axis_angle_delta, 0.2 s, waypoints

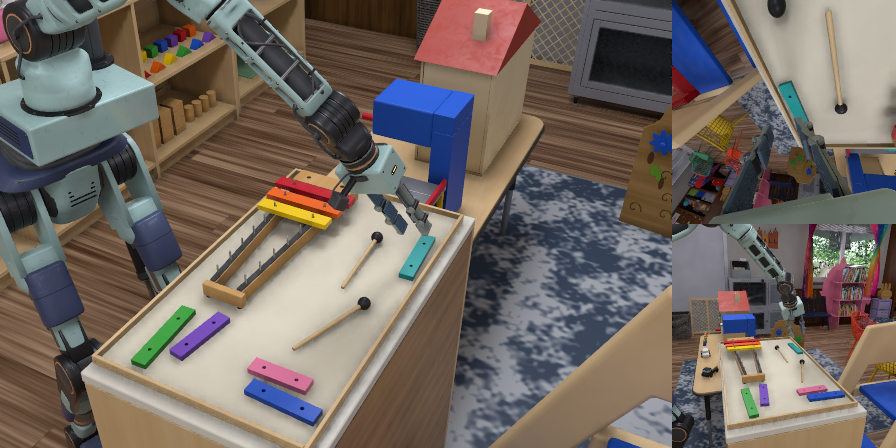R 652 303 111, 24 47 -85, -93 -13 -34, 40. Camera 1306 -585 888, -56 59 -58, 73 69 0

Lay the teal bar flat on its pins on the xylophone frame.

position: 1.9 0.6 -1.9; rotation: -0.12 -0.28 0.95 7.8
